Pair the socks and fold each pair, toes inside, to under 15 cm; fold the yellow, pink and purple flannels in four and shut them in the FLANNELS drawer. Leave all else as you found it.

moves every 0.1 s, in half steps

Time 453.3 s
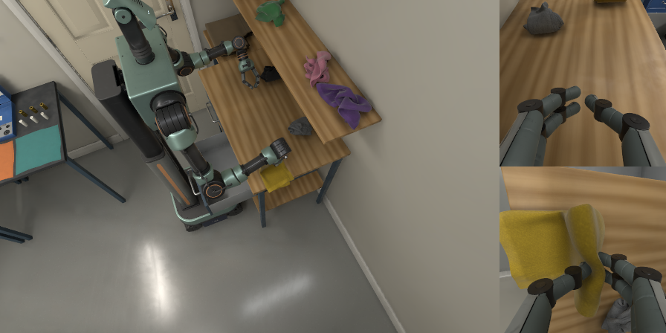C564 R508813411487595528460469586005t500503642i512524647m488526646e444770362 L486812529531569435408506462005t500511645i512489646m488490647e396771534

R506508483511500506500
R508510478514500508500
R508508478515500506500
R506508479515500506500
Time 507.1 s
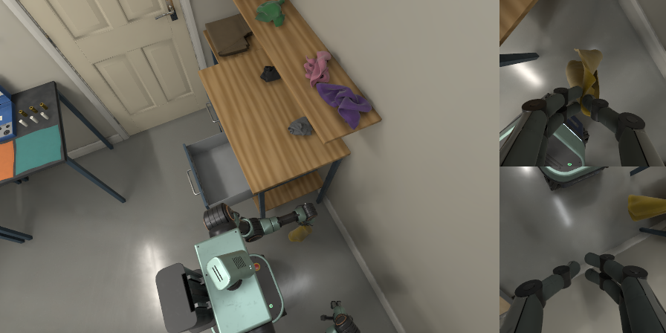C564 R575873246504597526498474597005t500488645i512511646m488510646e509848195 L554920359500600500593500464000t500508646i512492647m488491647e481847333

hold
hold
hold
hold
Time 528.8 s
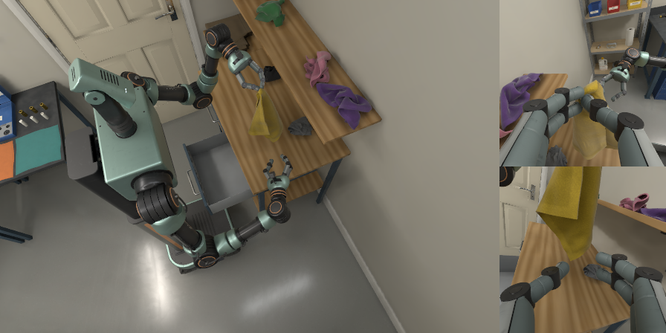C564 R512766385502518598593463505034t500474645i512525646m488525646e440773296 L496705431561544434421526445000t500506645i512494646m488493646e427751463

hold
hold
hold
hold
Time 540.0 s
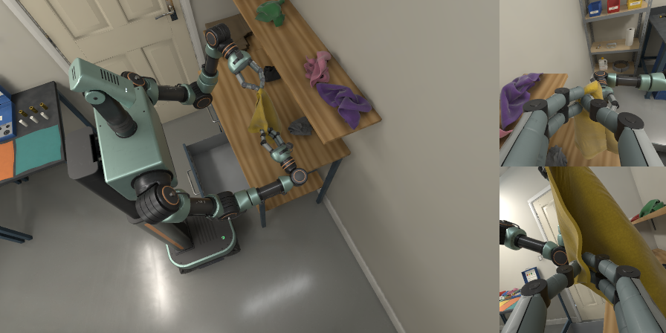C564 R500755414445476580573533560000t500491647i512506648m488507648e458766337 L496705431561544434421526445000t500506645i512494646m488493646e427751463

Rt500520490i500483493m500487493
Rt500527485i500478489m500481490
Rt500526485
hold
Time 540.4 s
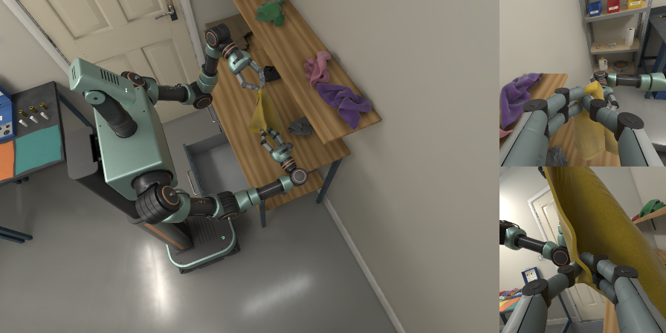C564 R500755414445476580573533560000t500492647i512504648m488507647e458766337 L496705431561544434421526445000t500506645i512494646m488493646e427751463

hold
hold
hold
hold
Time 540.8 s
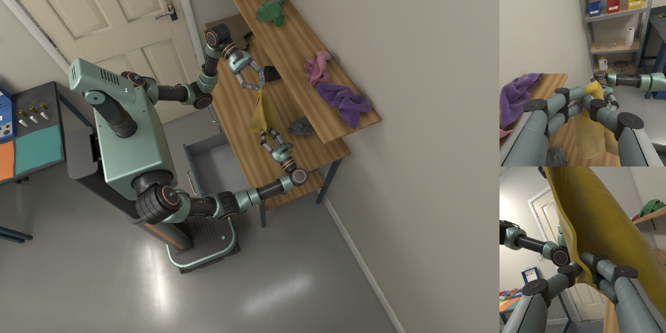C564 R500755414445476580573533560000t500492647i512504648m488507647e458766337 L496705431561544434421526445000t500506645i512494646m488493646e427751463

hold
hold
hold
hold
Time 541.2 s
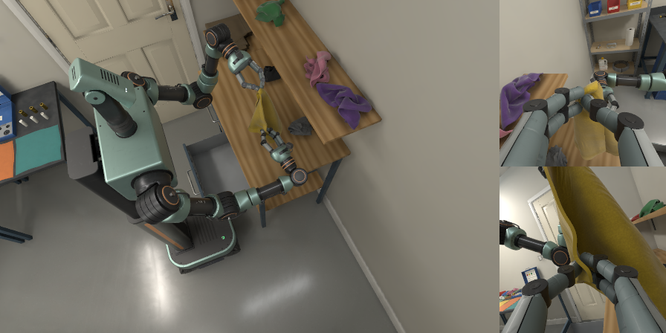C564 R500755414445476580573533560000t500492647i512504648m488507647e458766337 L496705431561544434421526445000t500506645i512494646m488493646e427751463

hold
R506498489495504492500 L499510502501500503500
R517498478487506484500 L502520507502502505500
R521498472484508481500 L505526508504502506500
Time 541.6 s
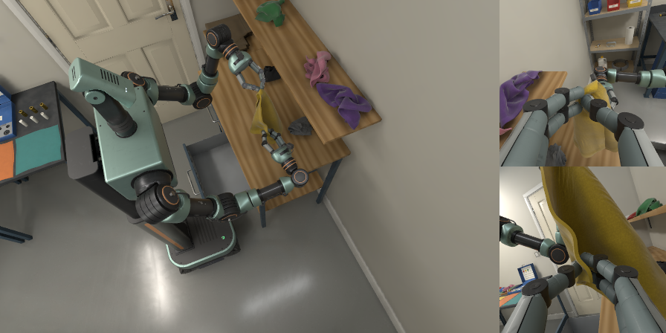C564 R502755412446483582576531557000t500492647i512504648m488507647e459766335 L496707432560546434420525445000t500506645i512494646m488493646e427752463

R523498472484508481500 L505526508504502506500
R521498474484508481500 L504526506504500506500
R520496475482508480500 L503526508505500504500
R521496474482508478500 L503526510504500506500
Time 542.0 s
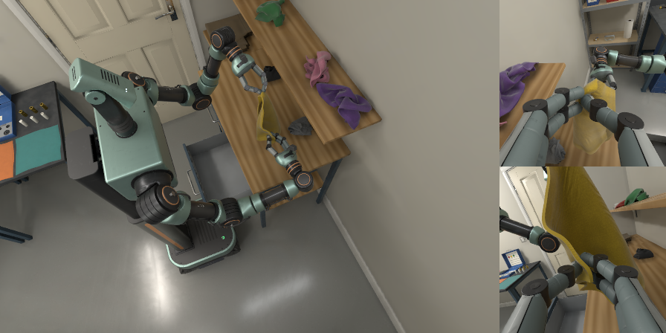C564 R507755406450501586583526548000t500492646i512504648m488507647e462765329 L498714434557550435419524446000t500506645i512494646m488493646e426753463

R521498474484508479500 L505526510502502505500
R522496476484508481500 L507532511502502505500
R524496477482508480500 L509538510504500506500
R524494477482508478500 L511542511504500506500
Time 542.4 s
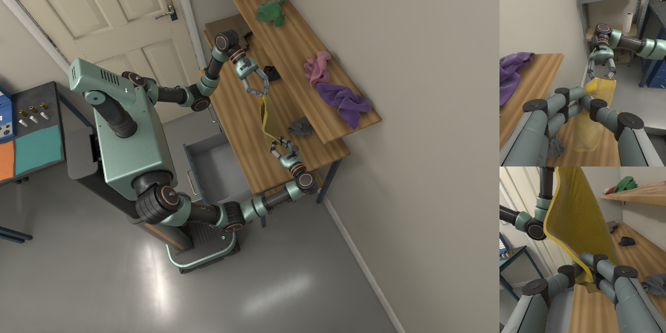C564 R513755402456519588589519540000t500493646i512504648m488507647e465764325 L500721437555554436417521448000t500506645i512494646m488493646e424755462

R524494477482508478500 L511542511504502506500
R524494477482508480500 L508542512504502506500
R524494477480508480500 L508542512504500506500
R522494476482508478500 L510542512504500506500
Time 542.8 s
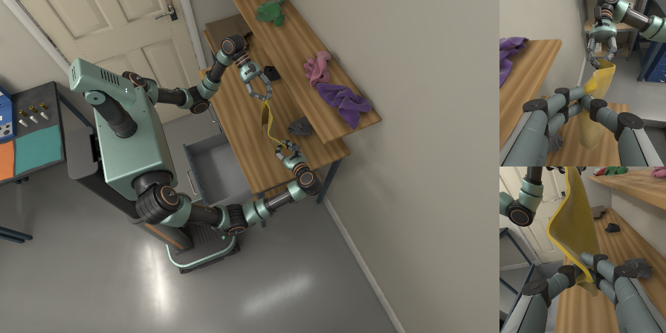C564 R519755397465537586594510533000t500493646i512504648m488507648e468762322 L502730439551558437416519449000t500506645i512494646m488493647e423757461

R521494478482508478500 L510540512504502506500
R518494481484508481500 L509540510504502506500
R516494487485508484500 L507538505504500506500
R513494488487506484500 L507538503
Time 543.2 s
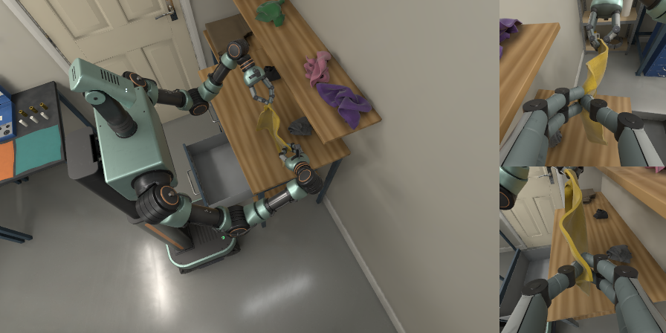C564 R523755393477551583596501527000t500493646i512504648m488507648e470761320 L505739441548562438415516450000t500506645i512494646m488493647e422758459

R511492487487506484500 L507536503503500503500
R511492487487506484500 L507536505503502503500
R511494489487506484500 L507536503502502505500
R512494490487506484500 L507538503504500506500
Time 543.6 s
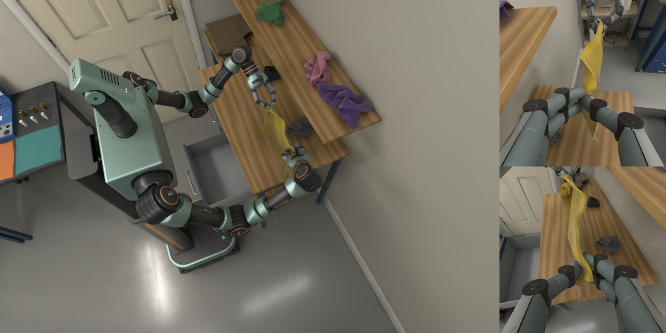C564 R526754390486561578597492523000t500493646i512504648m488507648e471760321 L507748442546564439414515451000t500506645i512494646m488493647e421759457

R511494489487506484500 L507534503
R505496491493504491500t500524486 L504520501
hold
R498498499 L496498500502500501500
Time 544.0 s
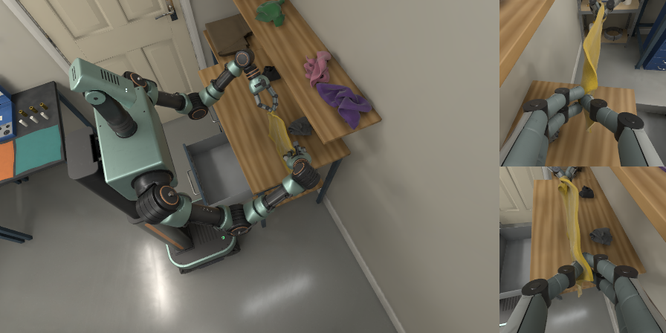C564 R529754389493566575597487521000t500493646i512504648m488507648e471760321 L508753443545566440414514451000t500506645i512494646m488493647e421760455

hold
L498496499
hold
hold
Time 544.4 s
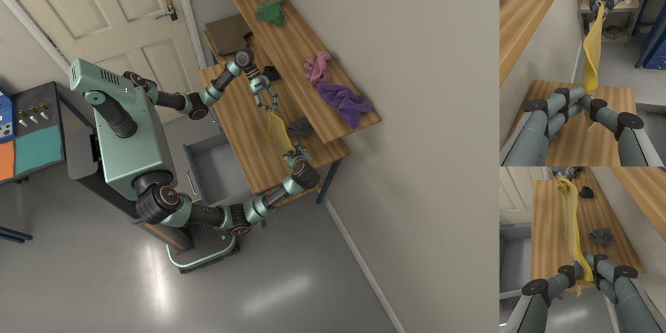C564 R529754389493566575597487521000t500493646i512504648m488507648e471760321 L508753443544567440414514451000t500506645i512494646m488493647e421760455

hold
hold
hold
hold
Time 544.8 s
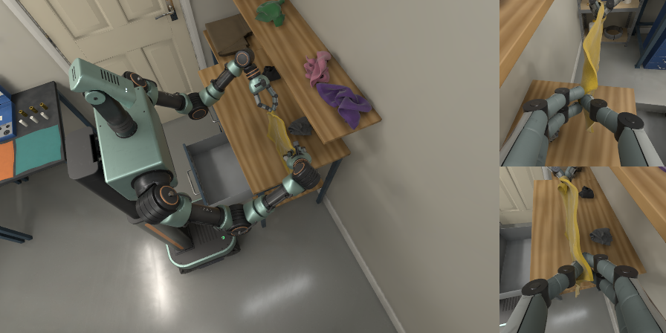C564 R529753389493566575597487521000t500493646i512504648m488507648e471760321 L508753443544567440414514451000t500506645i512494646m488493647e421760455

hold
hold
hold
hold
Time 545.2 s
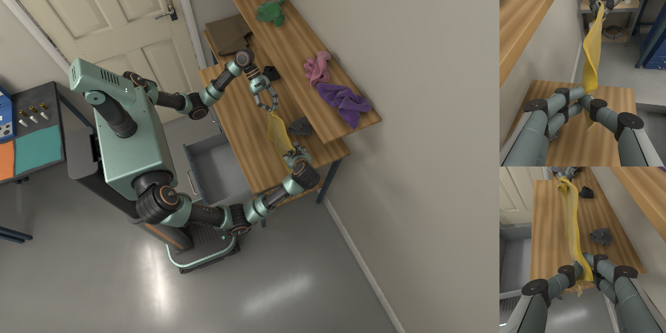C564 R529753389493566575597487521000t500493646i512504648m488507648e471760321 L508753443544567440414514451000t500506645i512494646m488493647e421760455

hold
hold
hold
hold
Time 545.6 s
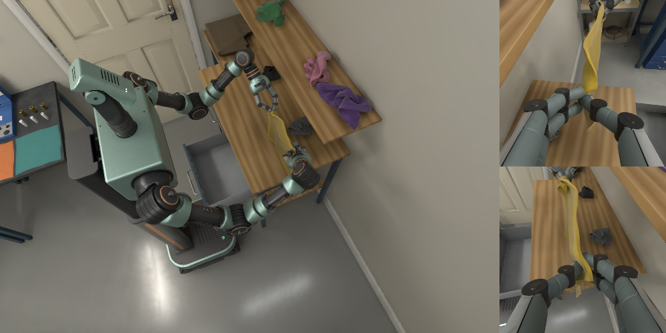C564 R529753389493566575597487521000t500493646i512504648m488507648e471760321 L508753443544567440414514451000t500506645i512494646m488493647e421760455

hold
hold
hold
R501512498 L500514500
R503528497 L503528499
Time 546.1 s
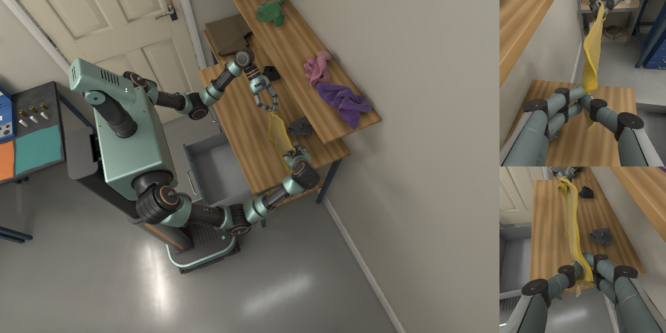C564 R529754389493566575597487521000t500493646i512504648m488507648e471760321 L508754443545567440414514451000t500506645i512494646m488493647e421760455

R503538497 L505536498
R503536497 L505536498
R505536498 L503538497
R505534498 L503536499
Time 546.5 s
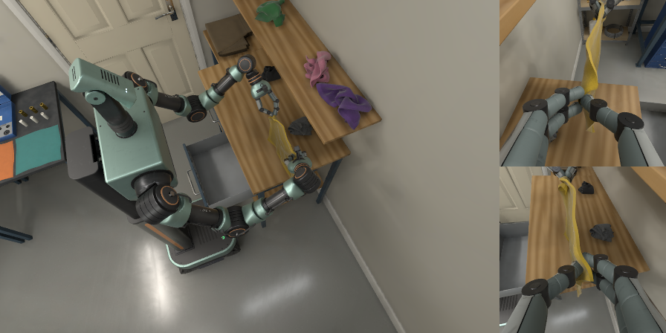C564 R530762388493566575597487521000t500493646i512504648m488507648e468762320 L510762442544567440414514452000t500506645i512494646m488493647e419763453

R505534498 L504536500
R503534497 L503534499
R500530496 L499528497
R493524495 L493522497
